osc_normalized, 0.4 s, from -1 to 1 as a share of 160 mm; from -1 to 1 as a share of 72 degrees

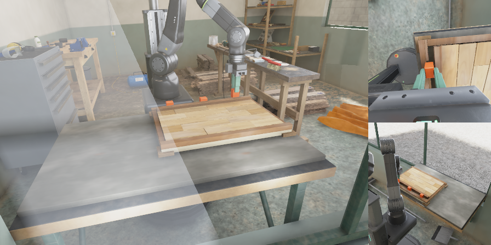R 353 274 893, 0 0 -100, 100 0 0, 22. Base. Camera 1297 -157 1226, -88 18 -43, 22 97 -5

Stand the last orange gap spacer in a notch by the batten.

[0.004, -0.003, -0.018, 0.000, 0.000, 0.000, 1.00, 0.000, 0.000, 0.000]
